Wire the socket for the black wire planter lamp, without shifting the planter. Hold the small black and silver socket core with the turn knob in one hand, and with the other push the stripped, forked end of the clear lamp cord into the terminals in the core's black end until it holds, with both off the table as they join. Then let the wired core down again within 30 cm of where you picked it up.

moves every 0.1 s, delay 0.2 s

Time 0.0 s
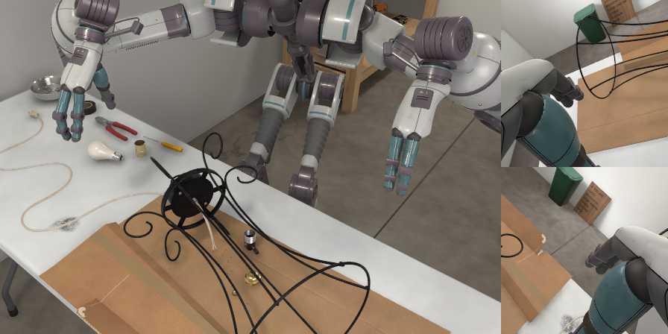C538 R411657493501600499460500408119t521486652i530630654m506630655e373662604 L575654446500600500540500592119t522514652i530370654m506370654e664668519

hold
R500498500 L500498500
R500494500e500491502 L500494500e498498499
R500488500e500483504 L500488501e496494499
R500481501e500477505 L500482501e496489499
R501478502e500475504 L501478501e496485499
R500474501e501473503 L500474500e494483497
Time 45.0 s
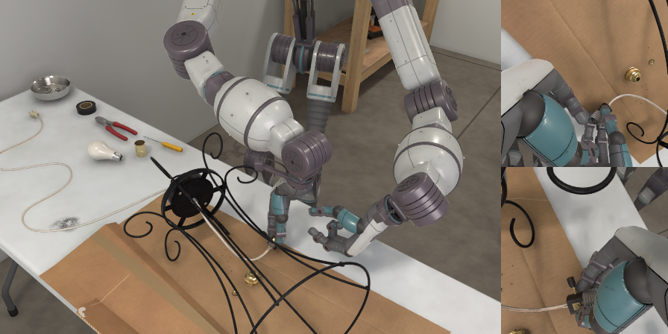C538 R518723463486587452499548588019t516538652i531576654m506580656e464641550 L538701453422517560496403522016t521467653i523416654m509446593e622674533

R500504500
R500504499
R500505500
R500504500
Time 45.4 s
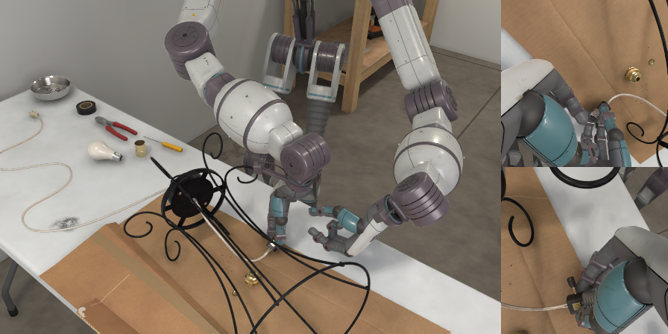C538 R518725463487587453499547588019t516538652i531576654m506580656e465641550 L538701453422517560496403522016t521467653i523416654m509446593e622674533

R500505500
R500504500
R500500500t505521493
Rt505524492i499487495m500489496
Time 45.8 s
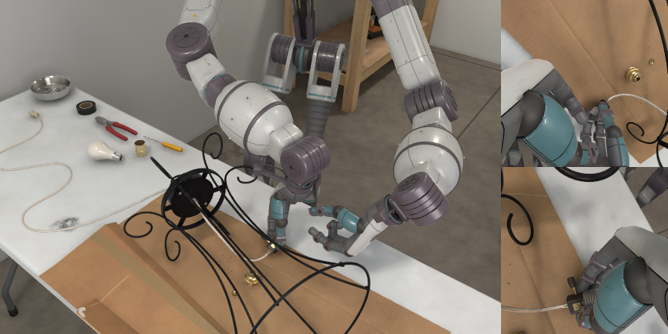C538 R518726463487587453499548588019t515538652i530575654m506580655e465642550 L538701453422517560496403522016t521467653i523416654m509446593e622674533

hold
hold
Ri499488496
hold
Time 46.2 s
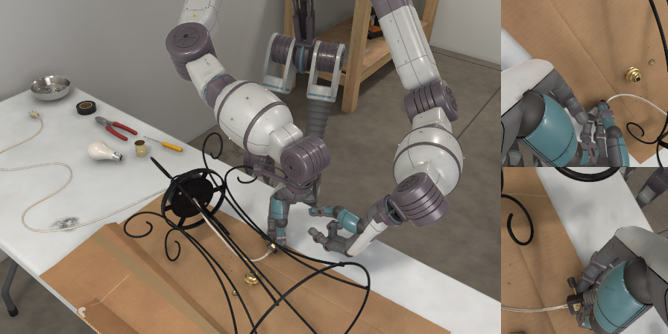C538 R518726463487587453499547588019t515538652i530575653m506580655e465642550 L538701453422517560496403522016t521467653i523416654m509446593e622674533

Rt505521493i499489496m501490496
Rt502510498i500495499m500495499
Rt500499500i501500500m499500500
Ri500501500m500501500
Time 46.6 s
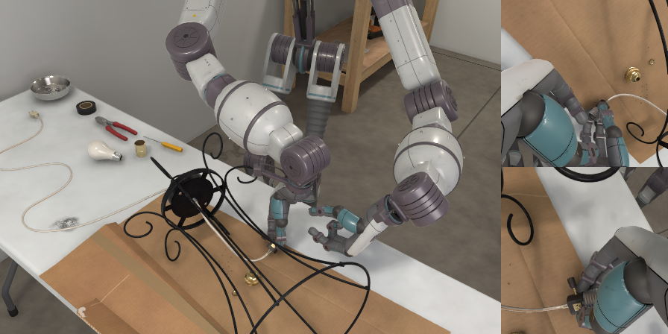C538 R518726463487587453499548588019t515538652i530575653m506581656e465642550 L538701453422517560496403522016t521467653i523416654m509446593e622674533

hold
Rt500500499i499501500m500502500
Rt500499500i500502500m500503500
Rt501495500i500507500m500507499
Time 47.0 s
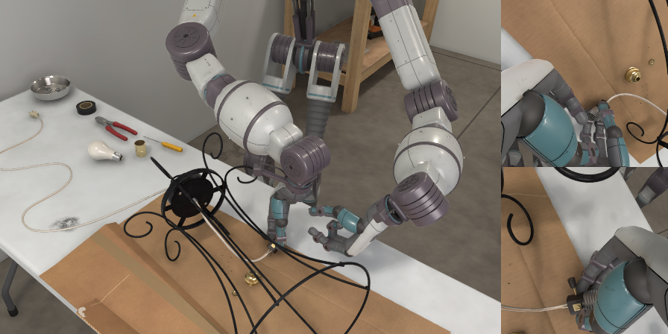C538 R518726463487587453499548588023t514536652i530577654m506581656e465642550 L538701453422517560496403522016t521467653i523416654m509446593e622674533

Rt505490501i500513501m500511499
Rt506488501i500515501m500515499
Ri500510501m500515500
Rm500513500
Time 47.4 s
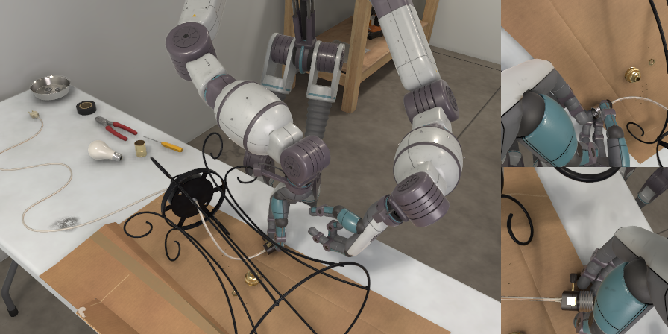C538 R518726463487587453499547588037t517529653i530586654m506586654e465642550 L538701453422517560496403522016t521467653i523416654m509446593e622674533

Rt501499500i499503500m500510501
Rt501500500i499503500
Rm500506502
Ri500503500m500506503
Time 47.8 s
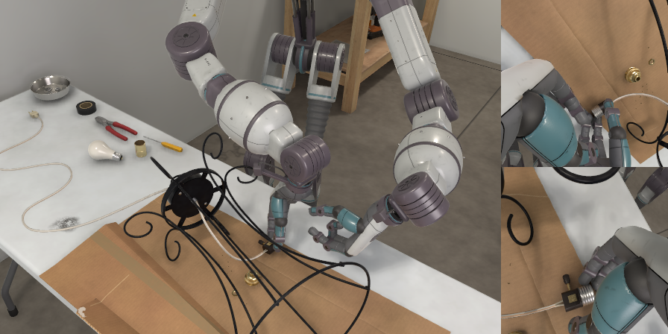C538 R518726463487587453499547588050t520523653i530592654m506595652e465642550 L538701453422517560496403522016t521467653i523416654m509446593e622674533

R500502500
R499501500m500505503
R499501500m500505503
R499500500i500501501m500505503
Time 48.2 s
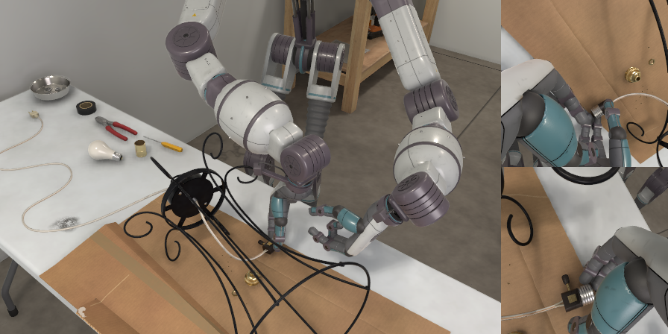C538 R518726463487587453499547588051t521523653i530594654m506595653e465642550 L538701453422517560496403522016t521467653i523416654m509446593e622674534

R499498500i500499500
R500495501m500505502
R500491502m500503502
R500487502m500499500
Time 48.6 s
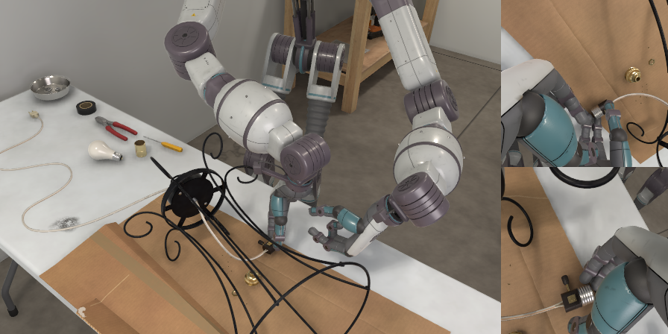C538 R518725463487587453499547588052t521523653i530594655m506597656e465642550 L538701453422517560496403522016t521467653i523416654m509446593e622674533

R500485503m500495498
R502485505m500495498
R503485507
R507485512
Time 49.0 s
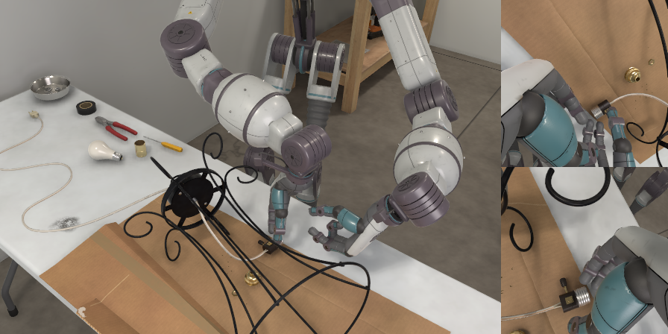C538 R518720464487587453499548588051t521523653i530593654m506596655e462640550 L538701453422517560496403522016t521467653i523416654m509446593e622674533

R511484519
R515483525e489492500
R517482528e488485498
R518483530e491487498
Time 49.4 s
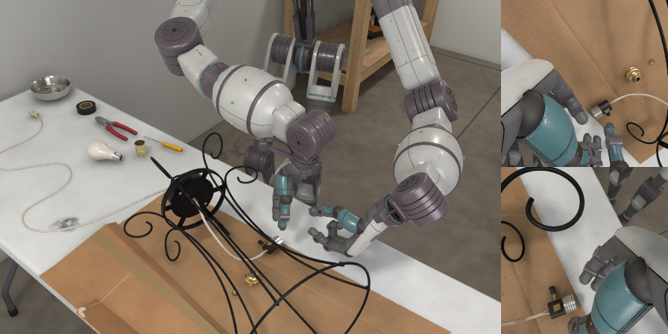C538 R522713470487587453499548588050t521523653i530593654m506594655e459638550 L538701453422517560496403522016t521467653i523416654m509446593e622674533

R518484530
R514487524
R510490517
R506496510
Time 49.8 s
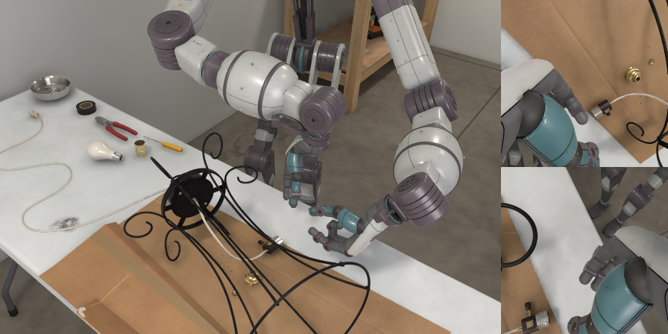C538 R529706482487587452499548588050t521523653i530593654m506594655e454634550 L538701453422517560496403522016t521467653i523416654m509446593e622674533

hold
R501500500
hold
hold
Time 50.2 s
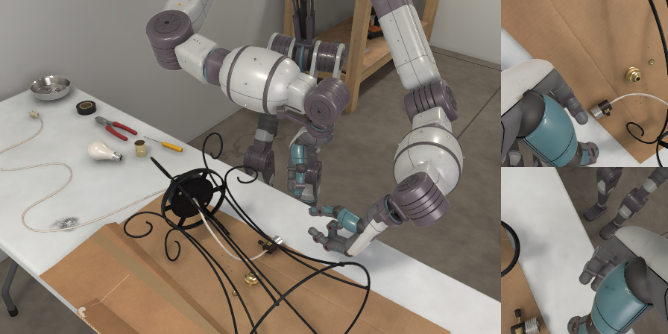C538 R531704485487587453499548588050t521523653i530593654m506594655e454634550 L538701453422517560496403522016t521467653i523416654m509446593e622674533

hold
hold
hold
hold
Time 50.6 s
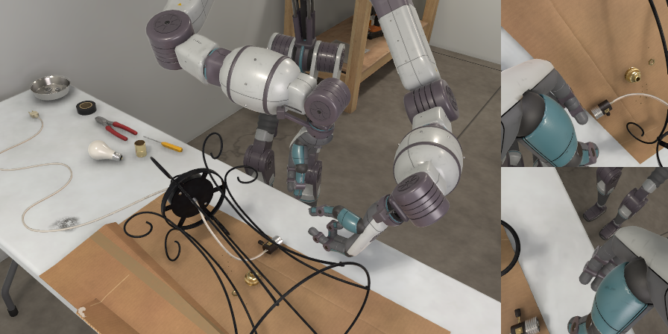C538 R531704485487587453499547588050t521523653i530593654m506594655e454634550 L538701453422517560496403522016t521467653i523416654m509446593e622674534

hold
hold
hold
hold
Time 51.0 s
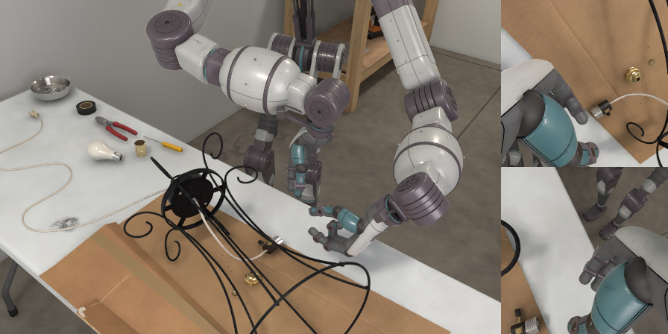C538 R531704485487587453499547588050t521523653i530593654m506594655e454634550 L538701453422517560496403522016t521467653i523416654m509446593e622674534

done
